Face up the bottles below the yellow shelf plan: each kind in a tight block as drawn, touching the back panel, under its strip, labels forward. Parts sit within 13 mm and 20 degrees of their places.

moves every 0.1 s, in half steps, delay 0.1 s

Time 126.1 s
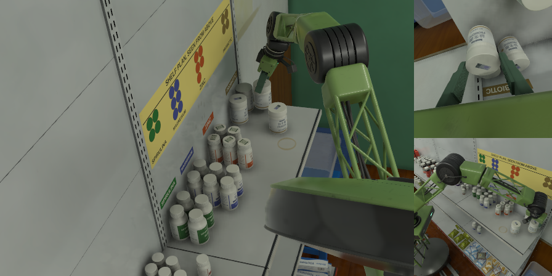C538 R519766647469594514460500409059e558671529

hold
R502502499
R505506498
R504512498
R502514499
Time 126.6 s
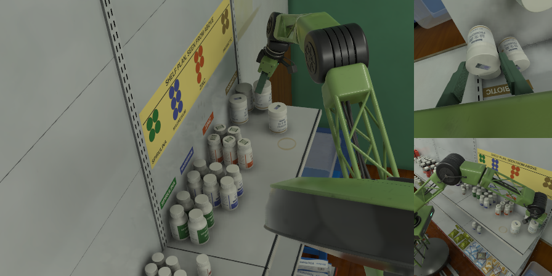C538 R520767646469594514460500409059e558670529

R496518502
R497518503
R497516503
R499510503
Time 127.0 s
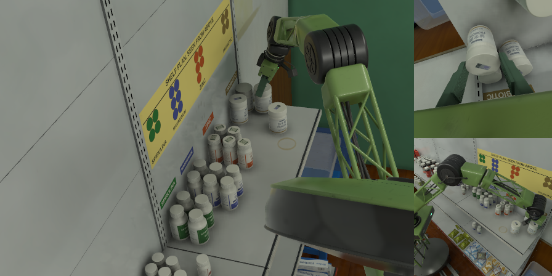C538 R519771647469594514460500409059e558672530

R498504501
R498504501500500500510
R500502500500500500509
hold
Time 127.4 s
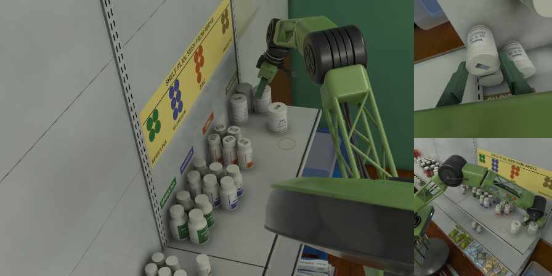C538 R519772647469594514460500409066e558673531

hold
hold
hold
R500486500
R500472500500500500503
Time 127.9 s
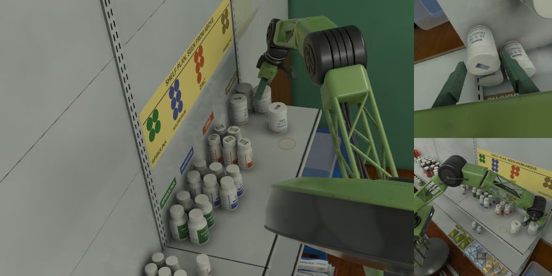C538 R519772647469594514460500409068e558673531

R500468496499500498500
R502478490498498496500
R510490474496498491500
R520496452493498485500
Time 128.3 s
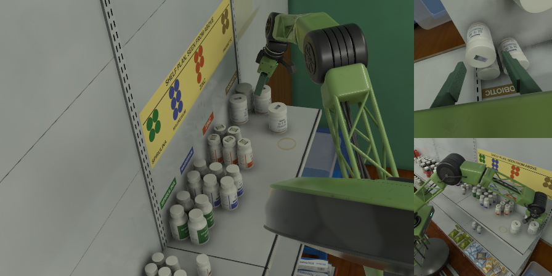C538 R519767645470595513460500408071e558671529

R528498424490496478500
R535500408487496471500
R535500408486496469500
R531500418488496473500
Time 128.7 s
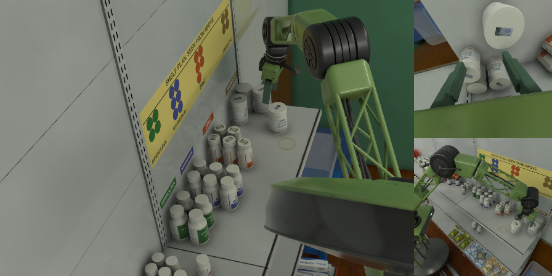C538 R526766629487599506462500407071e556662521

R522500442491496480500
R514500463494498487500
R505500482
hold
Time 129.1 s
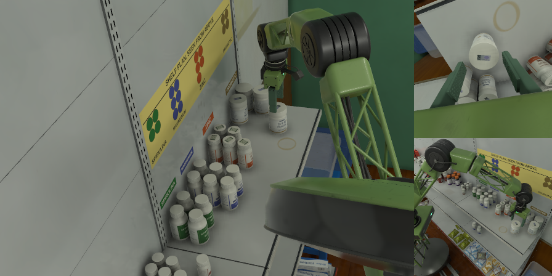C538 R530766618499600501465500406071e554657515

R500500500499500498500
hold
hold
R500510500
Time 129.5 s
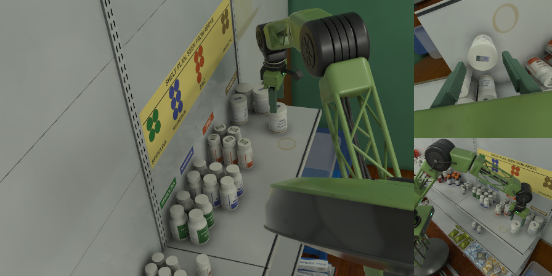C538 R530766618500600500465500406071e554656514

R500520500
R501528502
R500526500
R500520500
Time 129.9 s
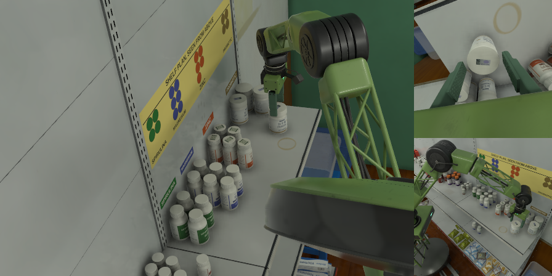C538 R530771618500600500465500406071e554658516

R500510500
hold
hold
R500500500500500500482
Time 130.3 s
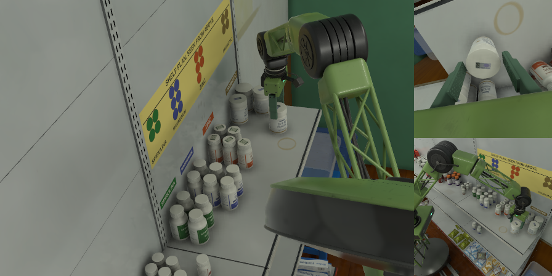C538 R530773618500600500465500406071e554658517

hold
hold
hold
hold
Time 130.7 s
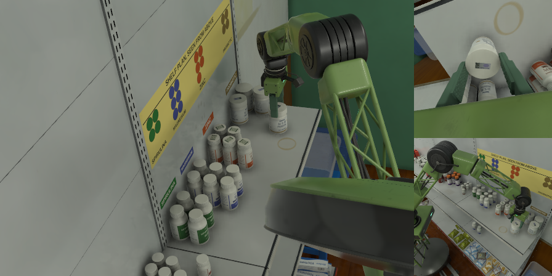C538 R530773618500600500465500406059e554658517

hold
R494484505500492500493
R487470510500484500500
R477468517500470500500
R467476524500456500500
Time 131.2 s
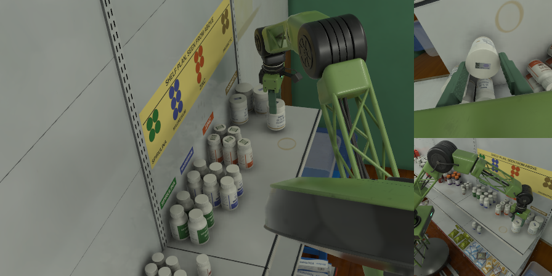C538 R528769619500600500472500404059e553658516

R457488532500446500500
R453496536500442500500
R455502536500442500500
R460502529500448500500
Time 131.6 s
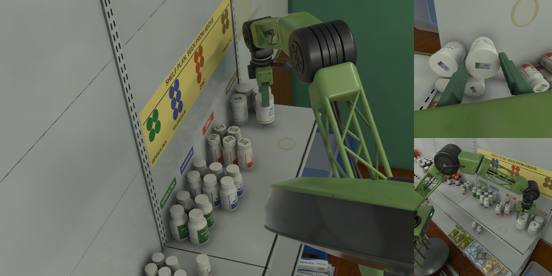C538 R519766626500600500512500401059e548663520

R474502520501464502500
R484502514501478502500
R494502505500490500500
hold
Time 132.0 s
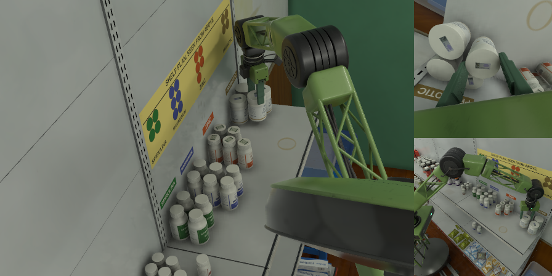C538 R514767630500600500536500407059e545668524

hold
R500498500
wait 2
R503506501
R503514501
